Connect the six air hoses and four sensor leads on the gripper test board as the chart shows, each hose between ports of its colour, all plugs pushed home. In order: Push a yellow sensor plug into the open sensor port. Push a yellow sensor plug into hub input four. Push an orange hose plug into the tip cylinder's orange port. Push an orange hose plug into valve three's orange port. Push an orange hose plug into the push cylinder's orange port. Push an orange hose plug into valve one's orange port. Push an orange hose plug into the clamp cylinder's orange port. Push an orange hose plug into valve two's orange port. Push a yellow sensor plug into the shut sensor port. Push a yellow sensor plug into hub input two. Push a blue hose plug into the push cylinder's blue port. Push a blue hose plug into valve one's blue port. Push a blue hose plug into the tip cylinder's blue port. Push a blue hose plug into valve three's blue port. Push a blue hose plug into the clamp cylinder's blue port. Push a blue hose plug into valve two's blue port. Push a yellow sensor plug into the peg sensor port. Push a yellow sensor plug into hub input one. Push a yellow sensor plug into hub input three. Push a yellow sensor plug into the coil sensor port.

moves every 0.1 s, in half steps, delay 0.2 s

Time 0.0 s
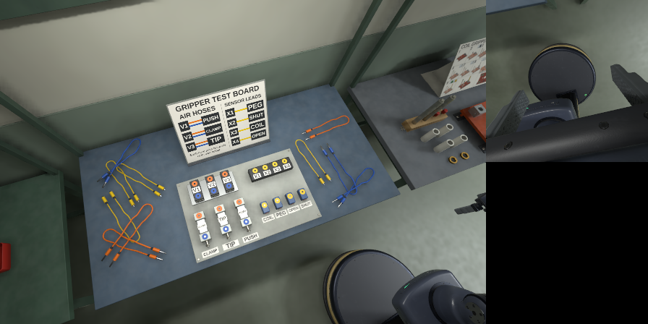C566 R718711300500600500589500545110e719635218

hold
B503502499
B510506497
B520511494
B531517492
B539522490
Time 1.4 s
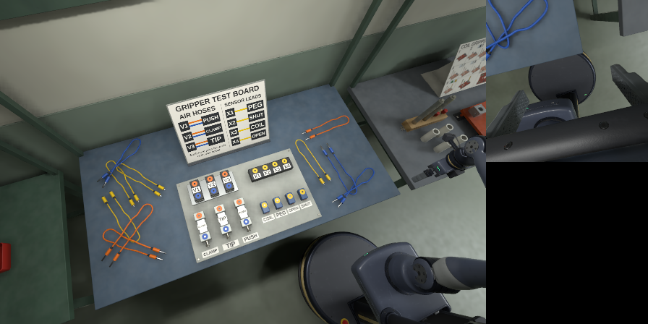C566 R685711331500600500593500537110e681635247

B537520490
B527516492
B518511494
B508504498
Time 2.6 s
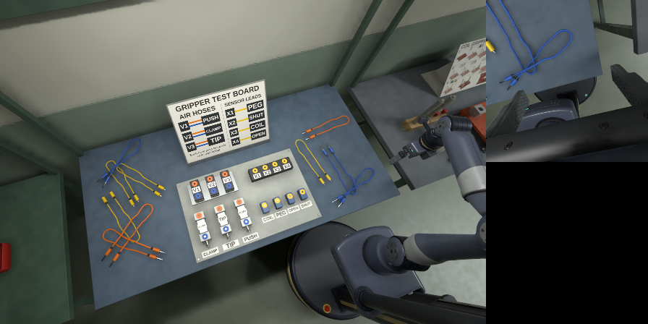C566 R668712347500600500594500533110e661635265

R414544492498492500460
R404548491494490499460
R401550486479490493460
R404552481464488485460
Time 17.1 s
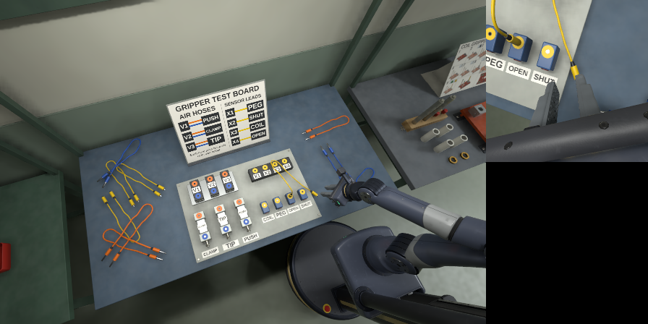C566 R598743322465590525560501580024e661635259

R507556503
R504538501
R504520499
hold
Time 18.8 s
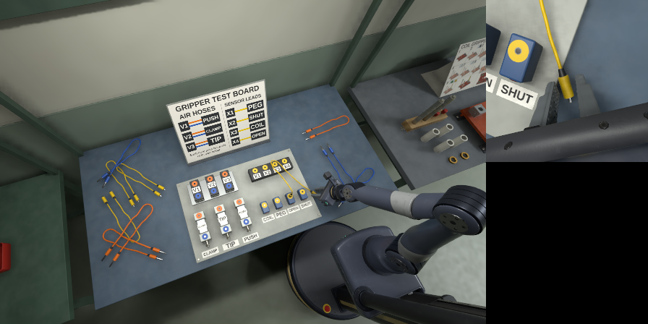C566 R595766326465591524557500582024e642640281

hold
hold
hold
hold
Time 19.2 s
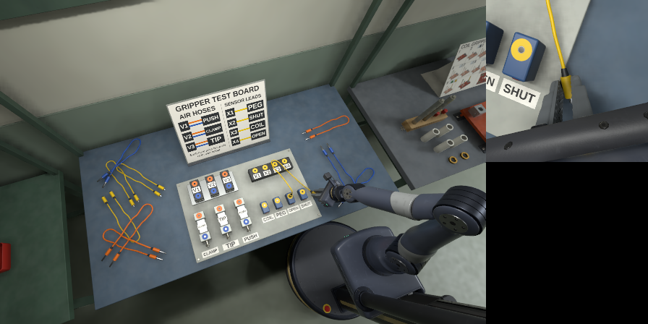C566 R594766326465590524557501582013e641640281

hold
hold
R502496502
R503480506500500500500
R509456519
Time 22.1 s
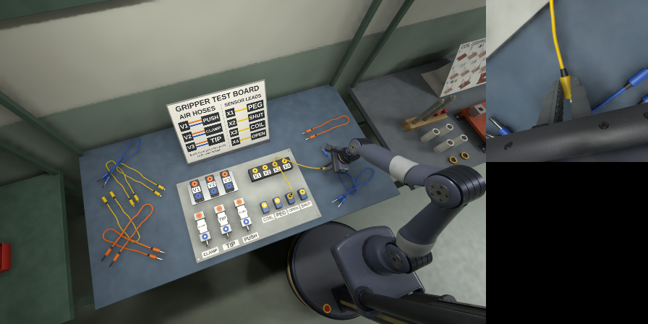C566 R608759354474597500503501600012e645645297

hold
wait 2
R502500498
hold
hold
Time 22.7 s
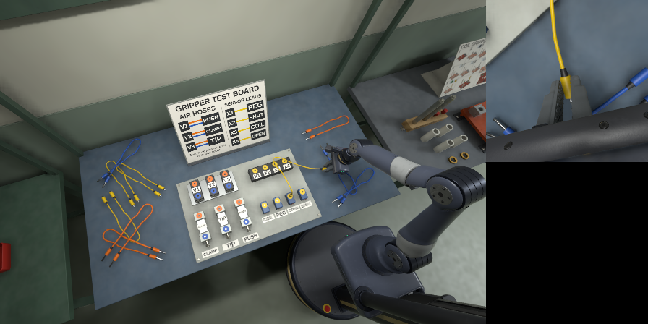C566 R608758353474596501503500600012e646644296

hold
R502504502
R505512503
R505518507
R507520509
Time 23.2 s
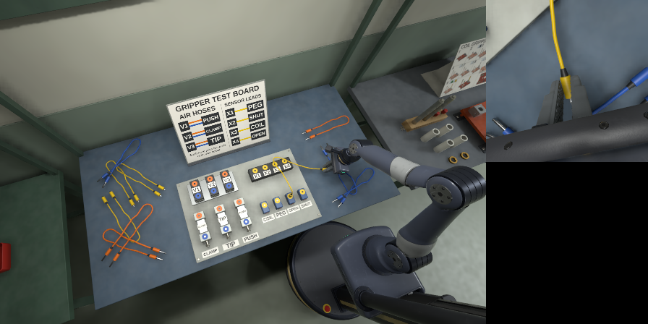C566 R608759353474596501503500600012e646644296

R507522507
R505520505
R505516503
R502510502
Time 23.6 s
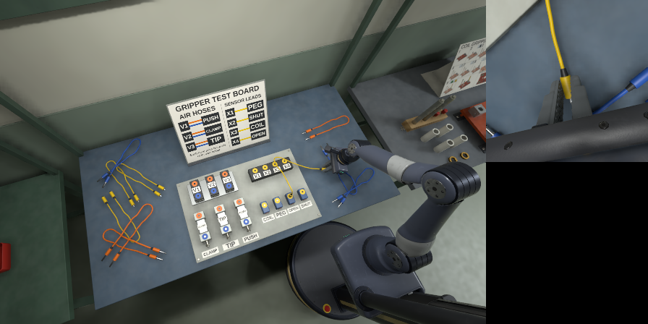C566 R609764355473596501503500600012e645646300

R502504500
hold
hold
hold
R500500498500500500512
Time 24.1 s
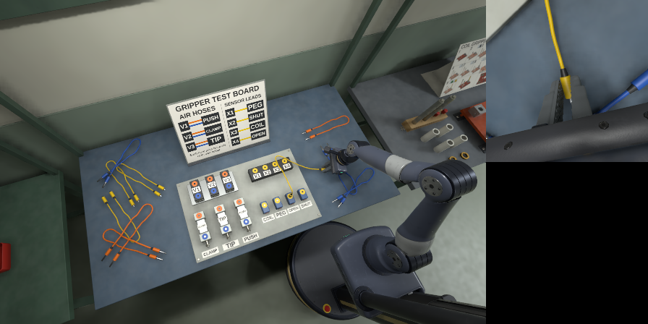C566 R609766355473596501503500600012e644647302

hold
hold
R502498500
R502494500
R502488500
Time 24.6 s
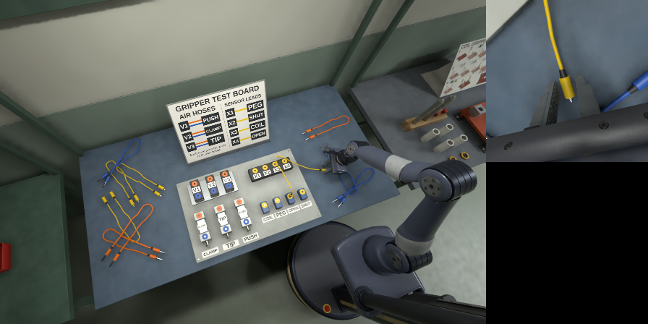C566 R609766355474596501503500600024e644647302

R502478500
R500468500
R500462500
R500462498
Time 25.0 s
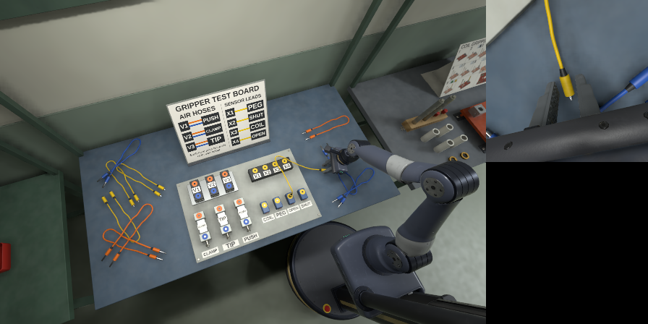C566 R609763356474596501503500600024e645646301

R502472498
R502488500
hold
hold
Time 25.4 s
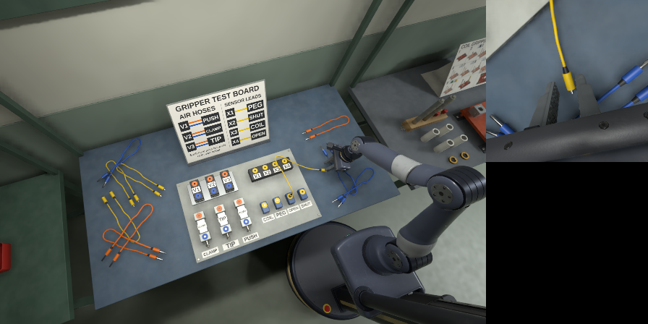C566 R609756355474596501503500600024e646644296

hold
R506480499
R512458498
R518438497
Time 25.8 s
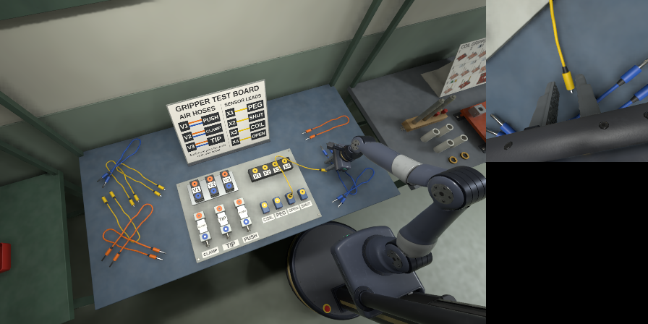C566 R609756355474596501503500600024e647644296

R516430502
R497452519
R476484532
R472506530
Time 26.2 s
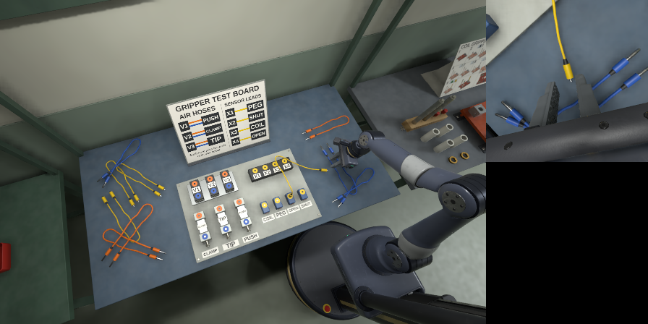C566 R612744356474596501504500600024e650641289

R479508521
R490506512
R498502502
hold
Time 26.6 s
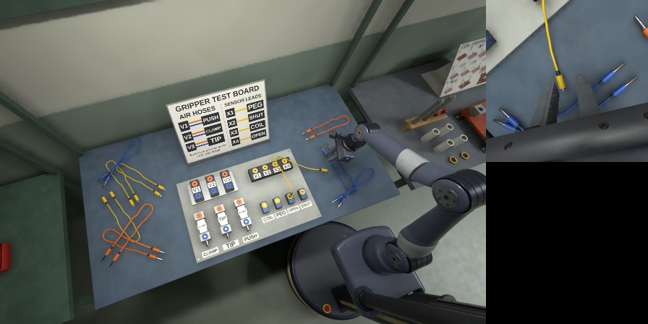C566 R607743362474597500503500600024e647643294

hold
R508478499
R512456500
R516436500499500496500
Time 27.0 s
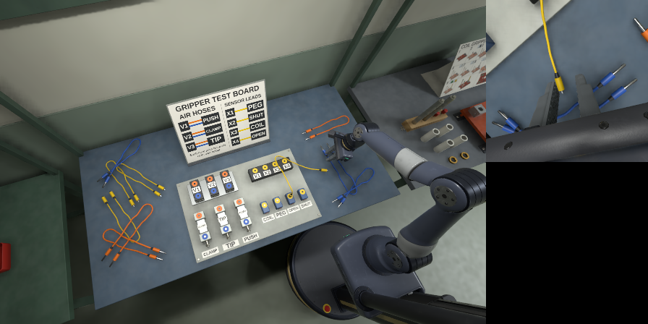C566 R607743362474596501503500600024e647643295

R516430496498500488500
R500464488500500470500
R483508482499500452500
R475532481498500442500
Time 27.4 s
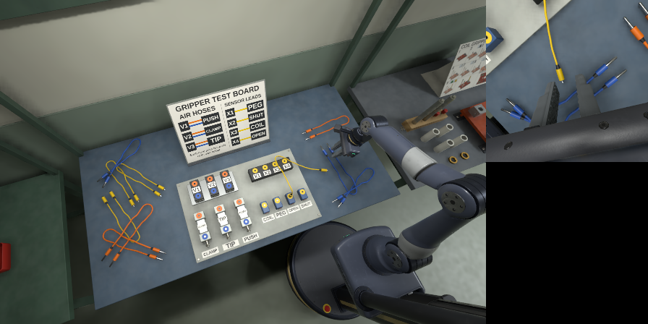C566 R610731362477597500504501600024e649641289

R480534485498498440500
R484536486498498440500
R490538487498500442500
R495540491498500442500
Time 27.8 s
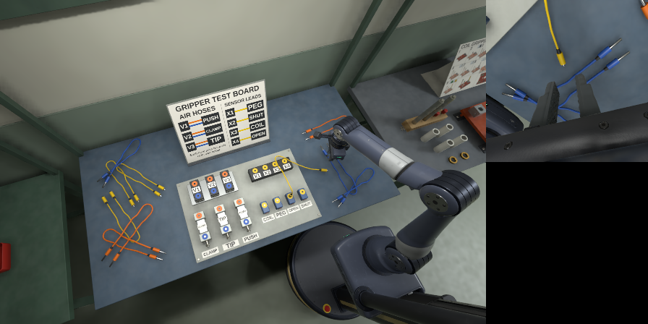C566 R606735358518598499504500600024e637645294

R499544492498500446500
R501554494499500464500
R501562496498500484500
R502550498499500496500
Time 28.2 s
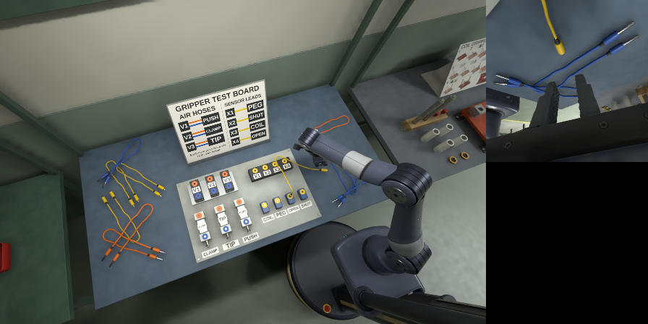C566 R604744356558581498504500600024e620657303

R502534498
R502516500
hold
hold
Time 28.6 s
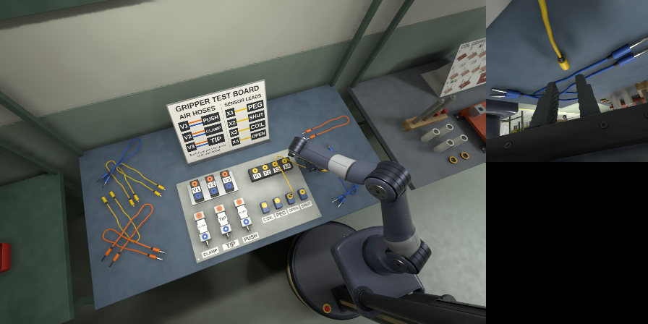C566 R604755356564577498504500600024e614663307

hold
hold
hold
R504498497
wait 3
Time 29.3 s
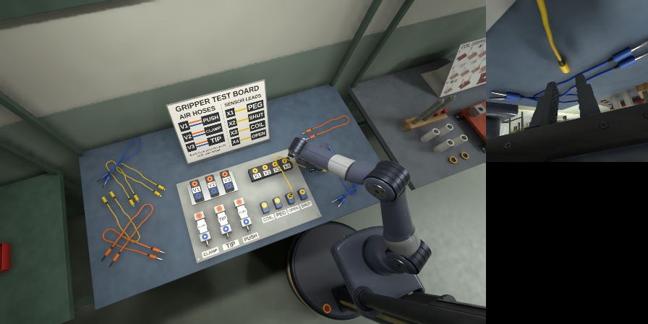C566 R604755356564577498504500600024e614664307

R508506499500500498500
R516514498499500494500
R520520497499500492500
R522524497501502490500
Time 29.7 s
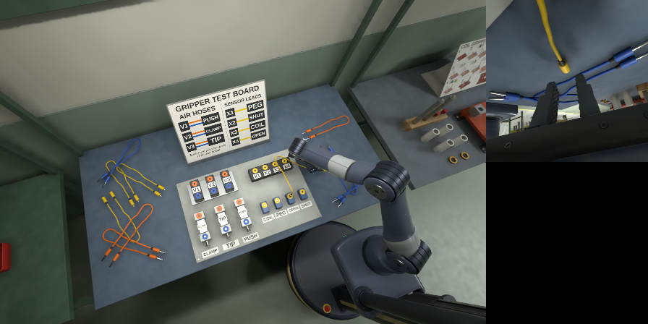C566 R605756356565576497504500600024e614664307

R524526497501502490500
R522526497499500492500
R516524498
R512520496
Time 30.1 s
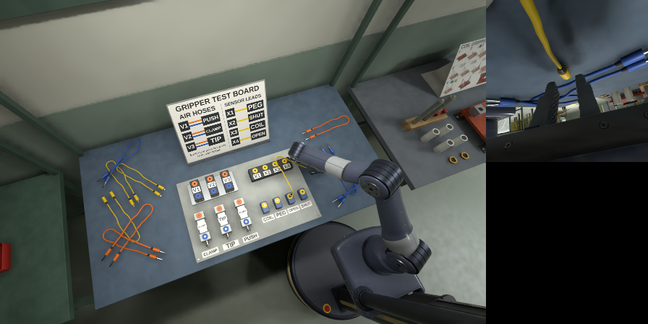C566 R609762356570571497505500600024e612667310

R508516497
R504510499
R502506500
hold
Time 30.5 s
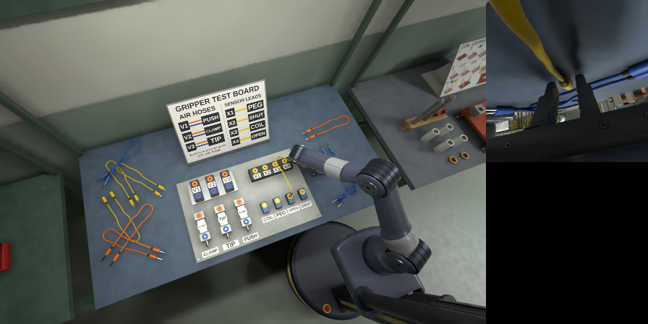C566 R611767355571570496504501600024e612669312

R502502500500500500475
hold
hold
hold
hold
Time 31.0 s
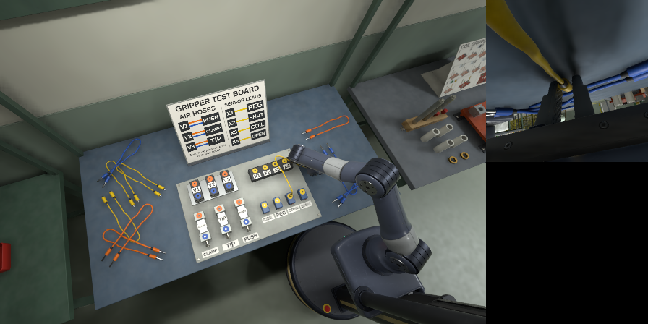C566 R611767356571570497504500600013e612670312

hold
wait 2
R501480496
R500454498
R486430504501500506500
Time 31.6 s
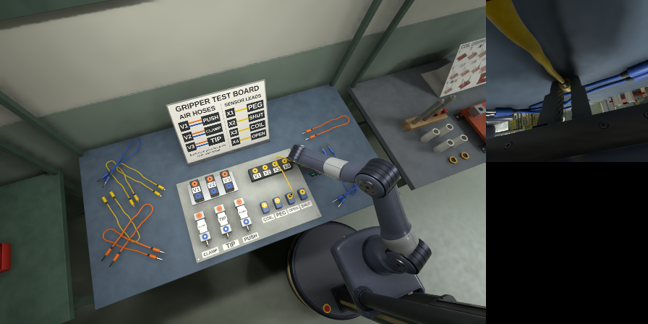C566 R611766355571570497504500600012e611670312

R473426508502498514500
R459442510501492532500
R447464512499486551500
R443476512498486559500
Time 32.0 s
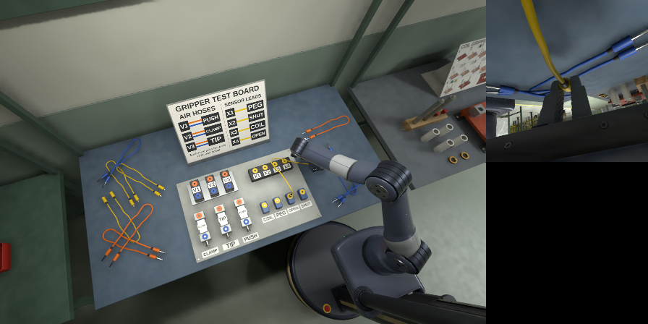C566 R606753356565576498503500600012e615663307

R443480512498486561500
R441482512497484563500
R437482511495484563500
R437484509491486562500
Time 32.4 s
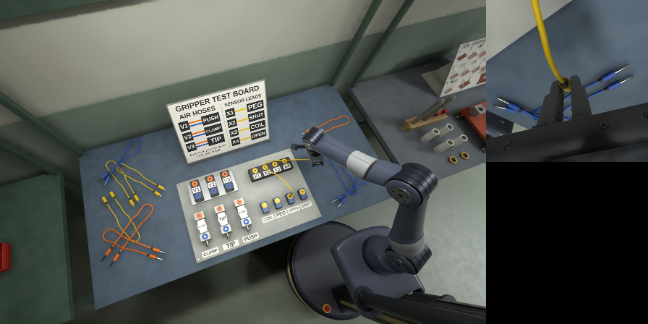C566 R594748359527596502491500600012e624654301

R439484509489486562500
R439484509489484562500
R438484507486484561500
R434486507484486561500
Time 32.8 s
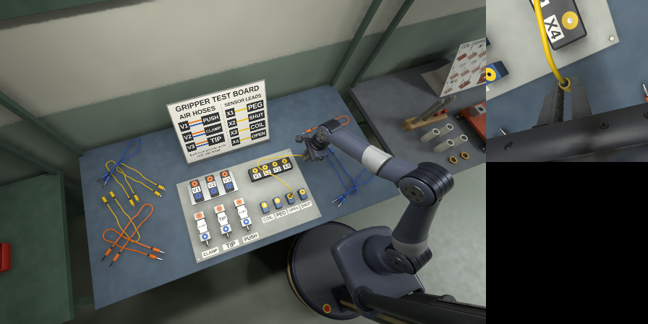C566 R580744361482598495479501598012e632650301

R437492509485488555500
R447514508489490538500
R456536506495494519500
R474542504497498507500
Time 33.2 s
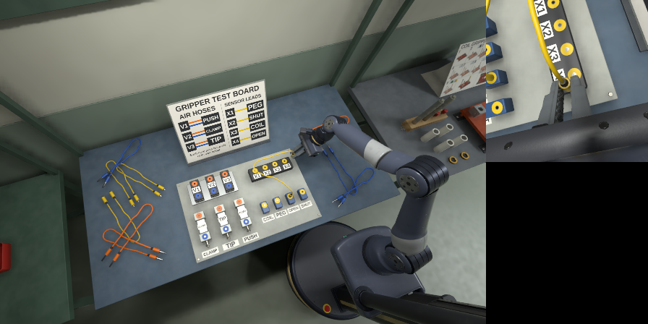C566 R565742363445582482469500595012e633654308

R494534499
R504518497
hold
hold
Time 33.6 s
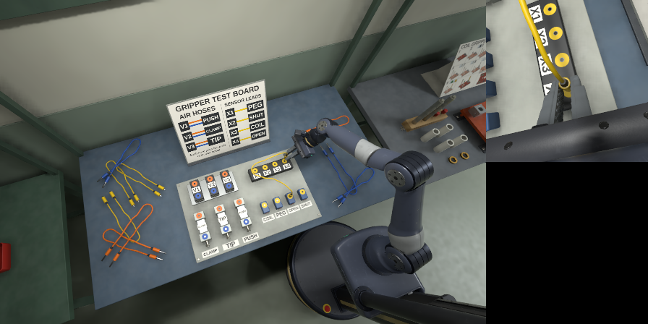C566 R561750364442579479467500594012e630660314

hold
hold
hold
hold
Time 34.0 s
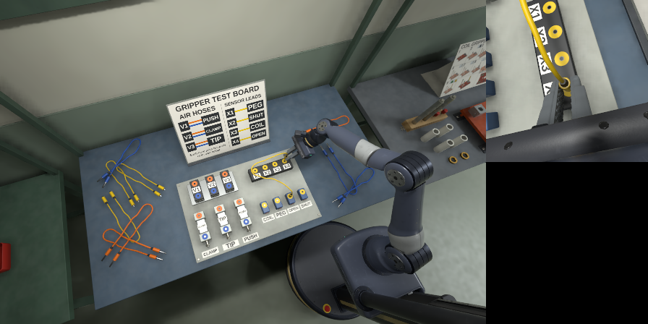C566 R561750364442579479467500594012e630660314

hold
hold
hold
hold
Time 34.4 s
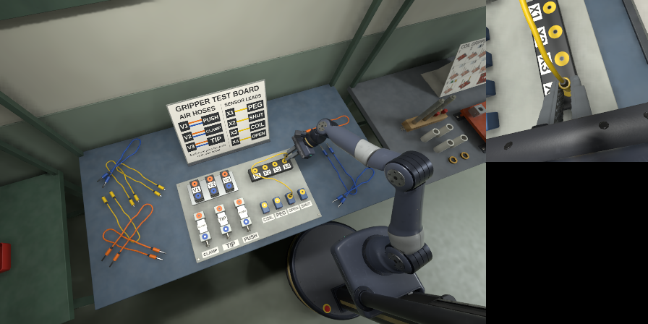C566 R561750364442579479467500594012e630660314

R502500498
R501504496500500502500
R501508494
R501510496
R502510498
R502510498
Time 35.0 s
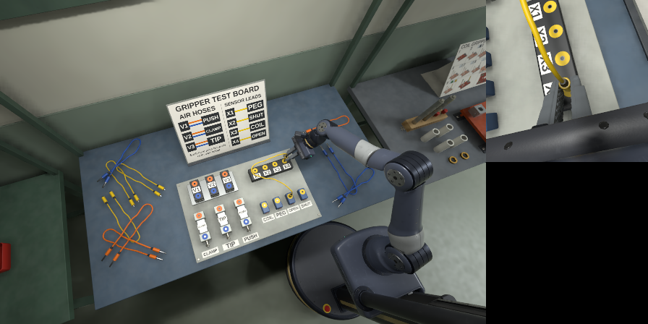C566 R561751363441578479467500594012e630660314

R502508498
R502508500
R500510498
R500508498
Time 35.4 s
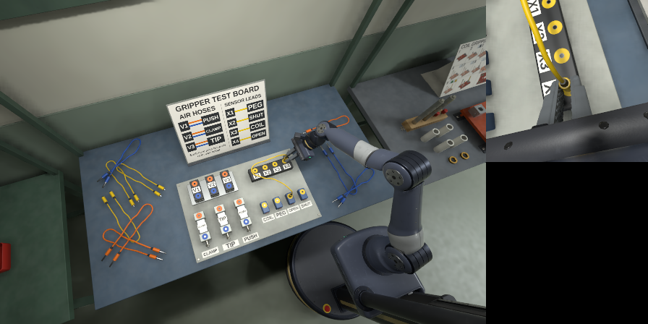C566 R561754363441578480467500594012e629661315

hold
hold
R500510498
R500514498
R500518498
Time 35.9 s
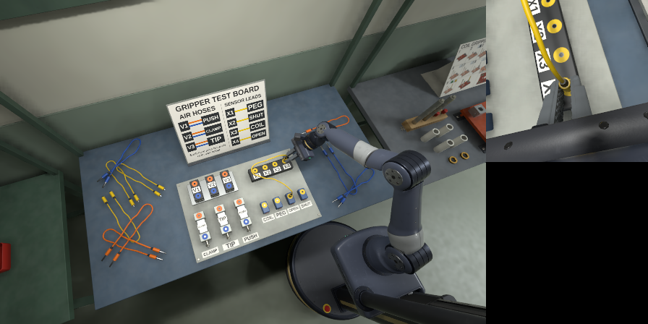C566 R561754363441578480467500594012e629661315

R500522498
hold
hold
hold
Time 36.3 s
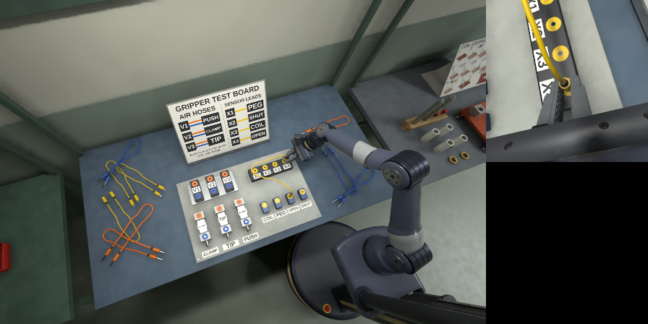C566 R561756363440578479467500594012e629662316

R500508498
R500504498500500498513
R500502498
hold
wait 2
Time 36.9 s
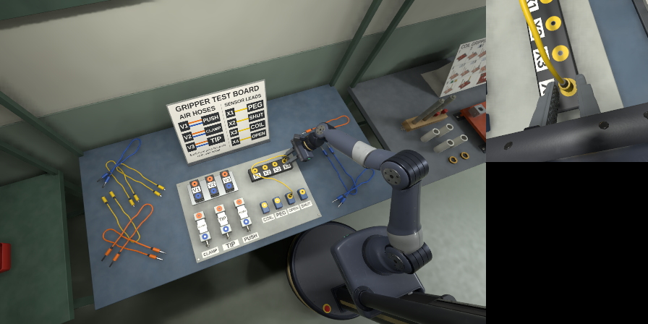C566 R561756363441578479467500594025e629662316

hold
R515482504
R532464510
R555458516500504500500
R570460524501510496500
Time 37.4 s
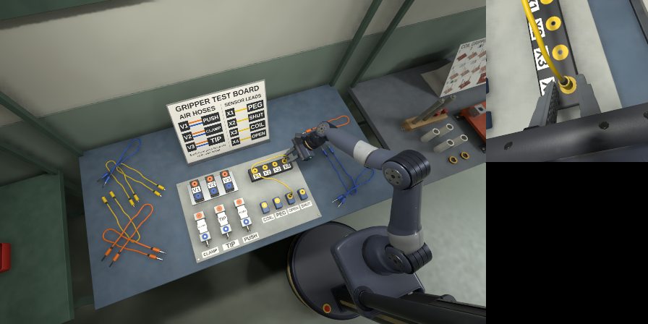C566 R563754364441578479467500594025e629661315

R568472527504526485500
R556488524505544475500
R546496522502550471500
R540498523502550471500
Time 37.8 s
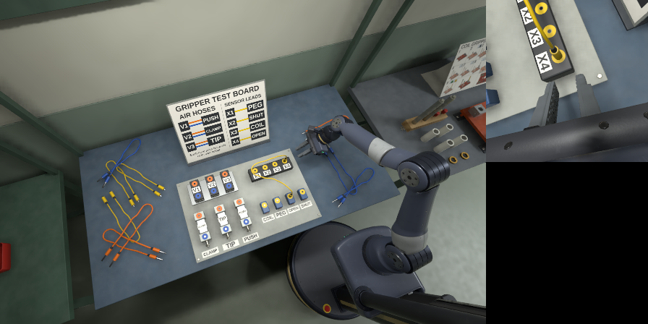C566 R576747369445583489481500598025e637655312

R533498522500550472500
R531498520496548472500
R533500520492548473500
R531502518490548475500
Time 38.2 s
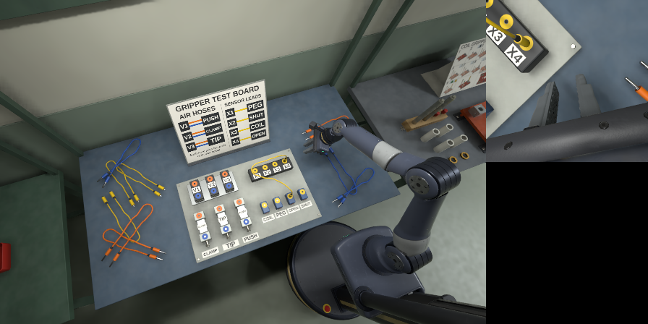C566 R584747374463593507519500598025e638651305

R531502518488550475500
R533502520484550474500
R533500520483552476500
R533500518481554480500
